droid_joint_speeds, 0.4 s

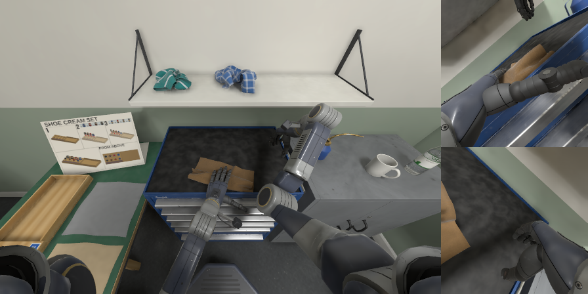R joints -8 52 35 82 -5 -107 -35, 566 -253 1072, -17 10 -98, 96 26 -14, 70, tips 15 4 124, 21 89 126, 4 89 125, -13 89 122, -27 91 109. L joints 32 -21 -57 104 -29 -30 14, 436 -13 925, 42 -13 -90, -87 23 -44, 96, tips 122 -2 33, 27 -142 99, 4 -153 102, -18 -143 99, -40 -123 85. Torso joints 686. Base. Head 0 46. Camera 114 -1 1549, 70 0 -72, 0 -100 0

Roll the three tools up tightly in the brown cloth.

[0.00, 0.00, 0.00, 0.00, 0.00, 0.00, 0.00, 0.27, 0.000, 0.000, 0.000, 0.000, 0.000, 0.000, 0.000, 0.000, 0.000, 0.000, 0.000, 0.000, 0.000, 0.000, 0.000, -0.01, -0.01, 0.00, 0.03, -0.01, -0.02, -0.01, 0.00, 0.000, 0.000, 0.000, 0.000, 0.000, 0.000, 0.000, 0.000, 0.000, 0.000, 0.000, 0.000, 0.000, 0.000, 0.000, 0.000, 0.000, 0.000, 0.000, 0.00, 0.00]
